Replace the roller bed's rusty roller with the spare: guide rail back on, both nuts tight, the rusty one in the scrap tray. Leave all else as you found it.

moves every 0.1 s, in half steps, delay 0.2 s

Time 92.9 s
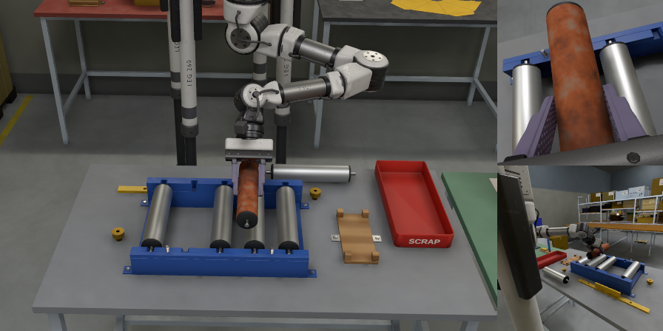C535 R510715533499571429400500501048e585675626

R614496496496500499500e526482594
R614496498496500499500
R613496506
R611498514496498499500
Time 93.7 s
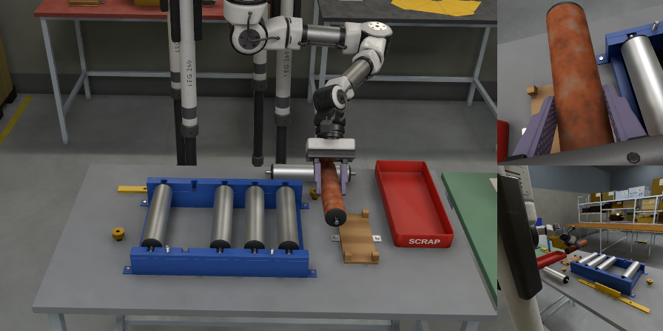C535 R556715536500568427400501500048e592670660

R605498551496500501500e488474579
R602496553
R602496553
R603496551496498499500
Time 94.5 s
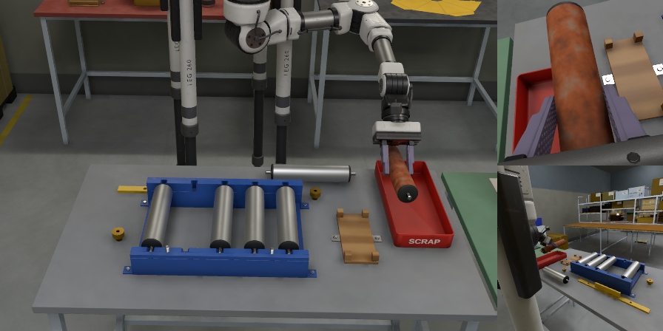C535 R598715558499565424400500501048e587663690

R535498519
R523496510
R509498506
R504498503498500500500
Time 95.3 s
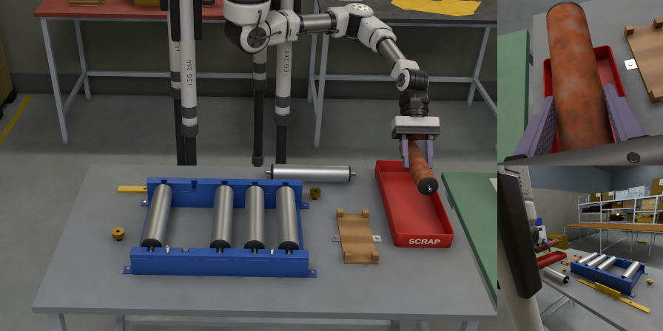C535 R610715563499564423400500501048e585669695

R501530504504500501500
R503544507506500499500
R504560509508500499500
R504570511510500500500
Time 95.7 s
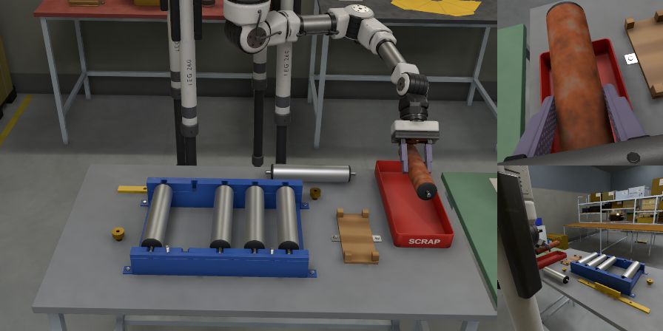C535 R610720564499566425400500501048e585670694

R503568509510500500500
R503562509508500499500
R503552509506500501500
R503540507504500501500
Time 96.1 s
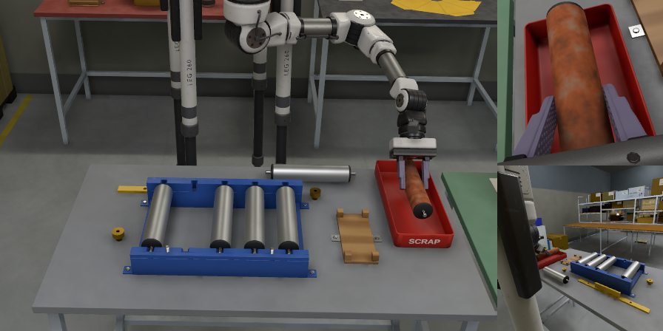C535 R610734565499571430400500501048e585673692

R502528502
R500520502
R500512502
R500506500500500500515
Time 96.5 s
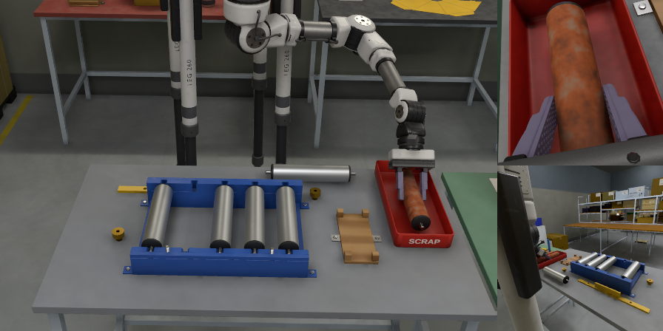C535 R611743566499573431400500501048e586677690

hold
hold
R500500500
R500500500500500500500
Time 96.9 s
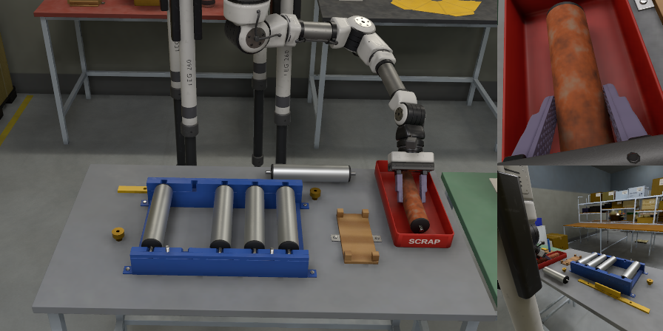C535 R611744566499573432400500501056e586678690

hold
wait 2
R500492500
R500480500
R500460500
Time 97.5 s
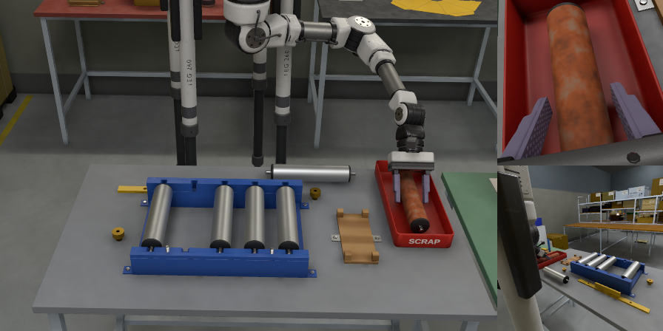C535 R611743566499573432400500501063e586677690

R500442502
R495426503500504500500
R489420504500508500500
R474432510500518500500
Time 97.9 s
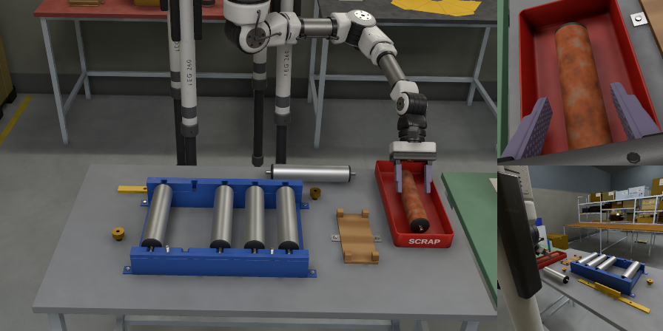C535 R611734567499573432400500501063e586673691

R456448519500530502503
R432470528497544504500
R416486536497556504505
R407496542497562504500
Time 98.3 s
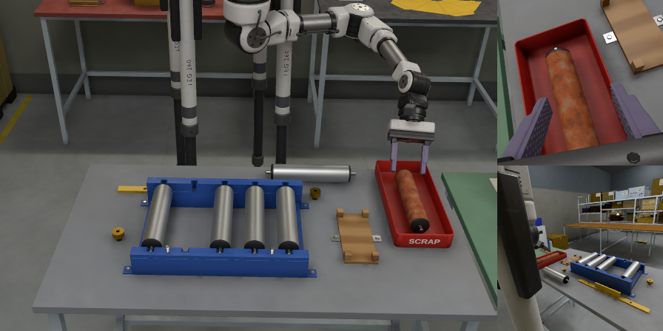C535 R604721569487573433402499518064e585669694

R400498545497566504500
R400502547497566504500
R402502547497566504504
R404502550497568504500
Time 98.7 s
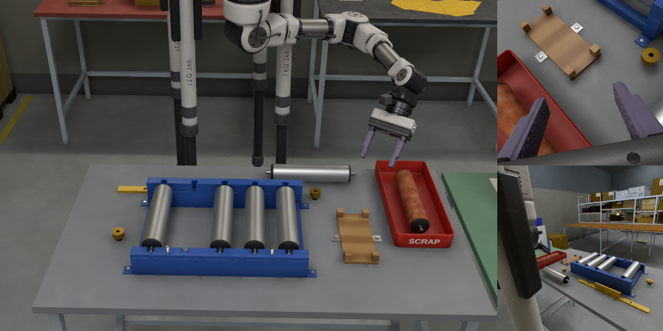C535 R584720578457571444419499559068e582676698

R405500552497568504500
R405500552499566504500
R410502551499564504503
R419502546500558502500
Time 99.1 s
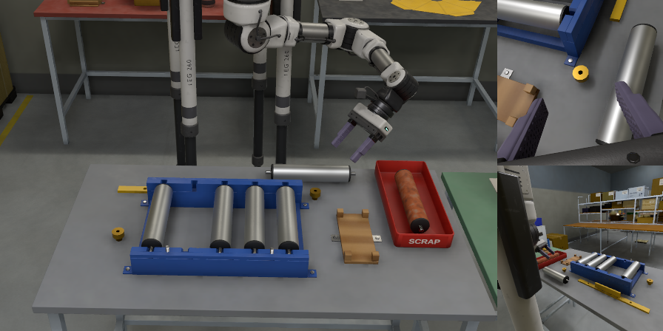C535 R564719589434569468456499590072e583681696

R434502539500550502500
R455500526500536502500
R473500515500522502500
R486500508
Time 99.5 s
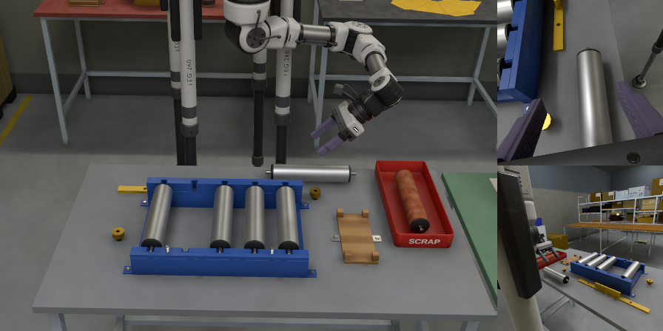C535 R547720598426567497496500600075e585682690

hold
hold
hold
R502506500
R502516500500500498500
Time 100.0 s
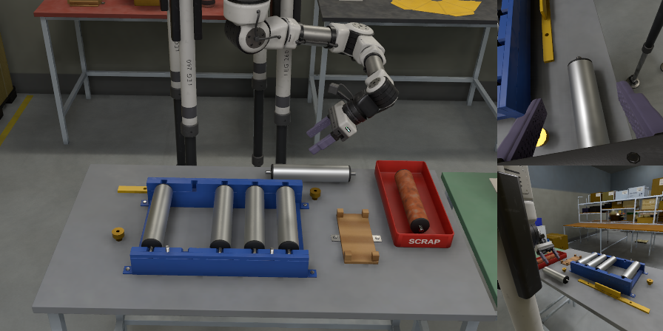C535 R545720599426567500500500600075e585682689

R500530500499500496500
R500540498499502494500
R502550498499502492500
R502556498500500490497
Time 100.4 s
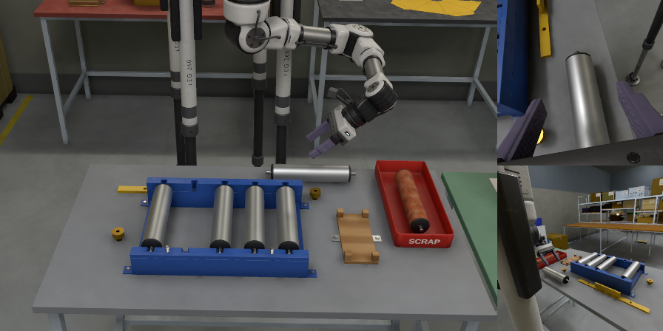C535 R545724599427568500501500600075e585683689

R502554500499500492500
R502546500501500494492
R502540500
R502536500500500498490
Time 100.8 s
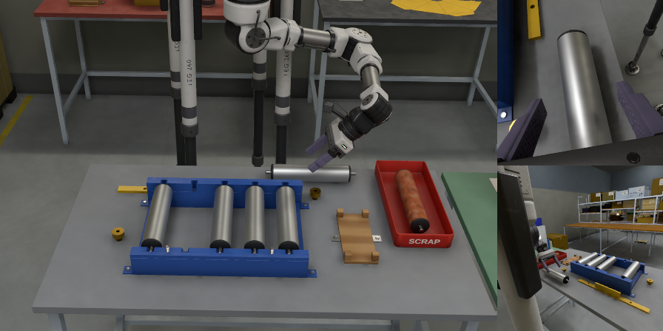C535 R546736599431573501501500600072e584687688

R500532500
R500526500
R500518500
R500512500
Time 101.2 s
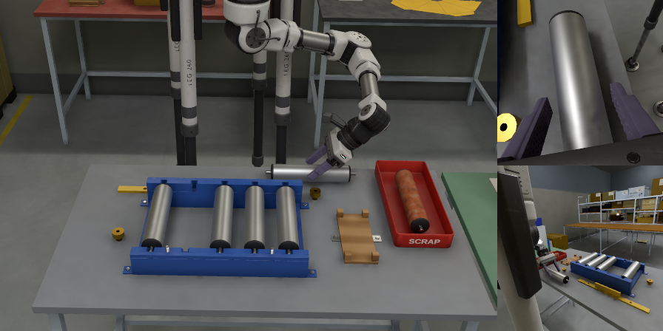C535 R546743599432573501501500600062e584689688

hold
R500502500500500500497
R500500500500500500460
R500500500500500500460
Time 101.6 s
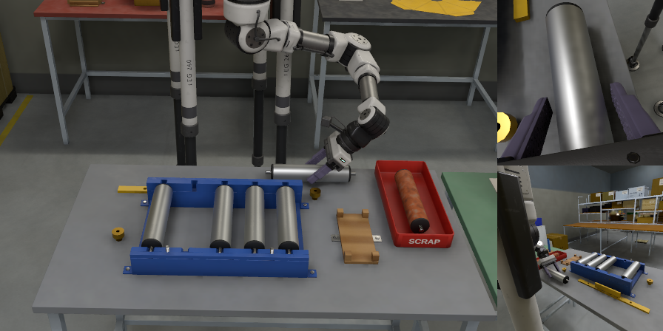C535 R546745599432573501501500600062e583690688

R500500500500500500460
R500500500500500500460
R500500500500500500490
R500500500500500500490
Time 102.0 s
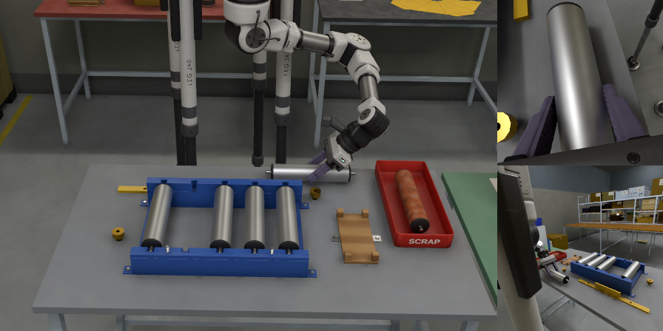C535 R546745599432573501501500600048e583690688

R500500500500500500490
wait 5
R500494500
R500486500
R500470500
R500454500
R502432500
R500414500
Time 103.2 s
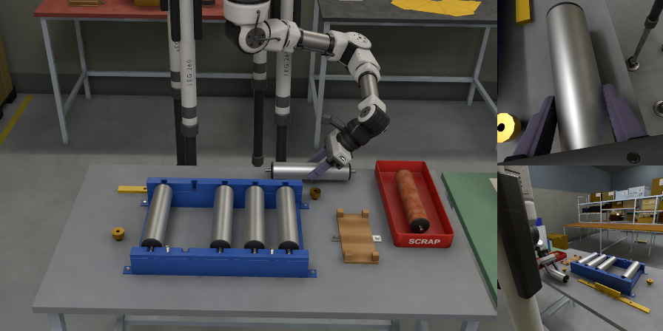C535 R546742599432573501501500600048e584689688

R500404498
R495404493500498502500
R491420480500492502500
R484440467500486502500
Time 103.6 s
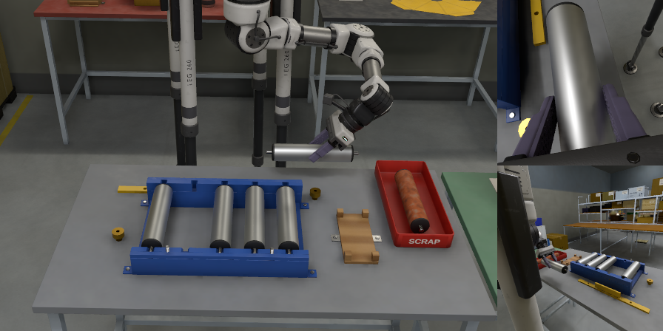C535 R546725599432574501501500600048e585681688

R475464447500480502500
R468482431500474502500
R461494414498468502500
R455498400498462502500
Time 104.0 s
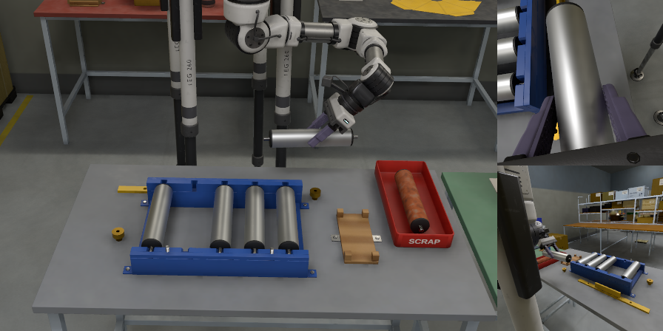C535 R543712592432573494492500600048e588676685

R452500392497458504500e513488439
R451498390497456504500e512480433
R451498390497456504500
R450498395498456502500
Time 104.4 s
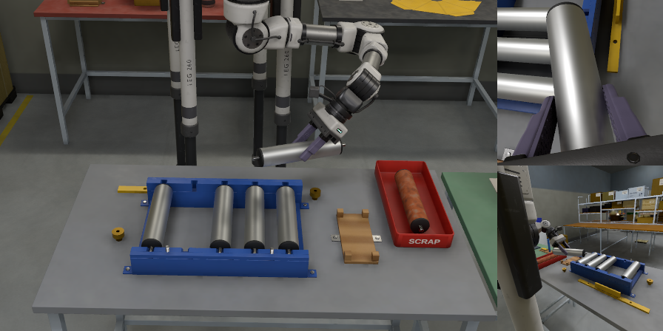C535 R534712571435572476466500594048e590675674

R444500407498454502500
R435498419498454502500
R427498440498458502500e494432422
R422498458498460502500e488464421
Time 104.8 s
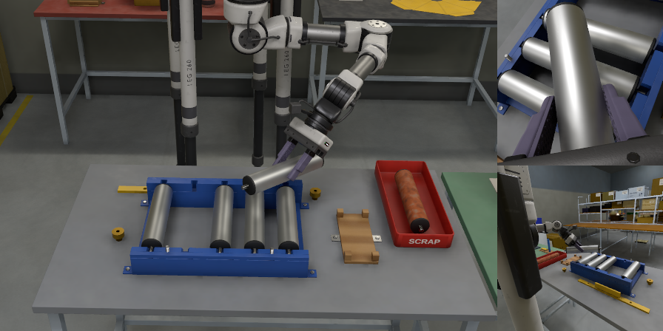C535 R521712547447571453434500575048e592663653

R416498473498460502500e488512421
R410496482498460502500e482542409
R405496487496458501500
R398498490496454501500e448560369
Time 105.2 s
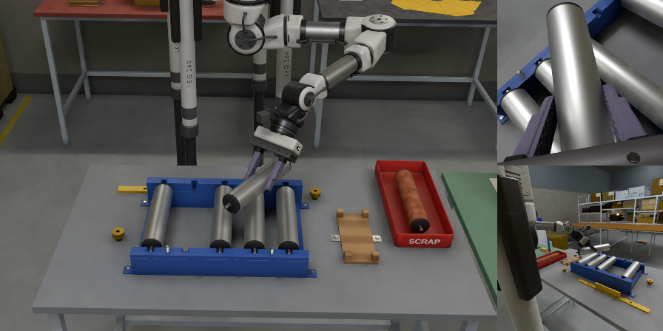C535 R507712539461570441417500555048e590660640

R398494492494454501500e427546355
R404494493496458501500e412530358
R418496495496464501500
R434496496498470500500
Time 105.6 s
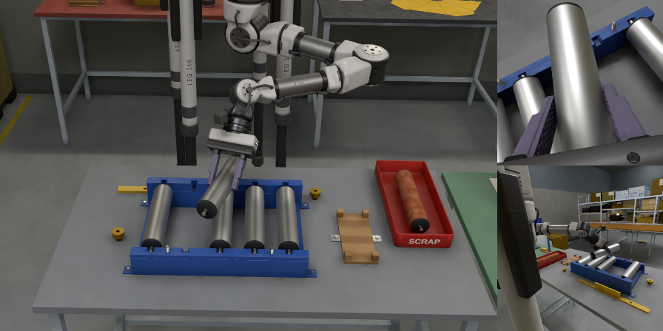C535 R486712536482569430403500525048e580671613

R452496497498478500500
R470498499498486500500
R484498501498494502500
hold
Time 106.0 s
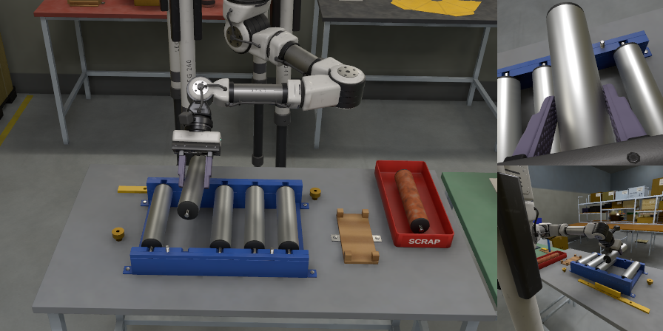C535 R471711535498568426400500503048e562674592

R498496500
hold
hold
R500506500
R500514500
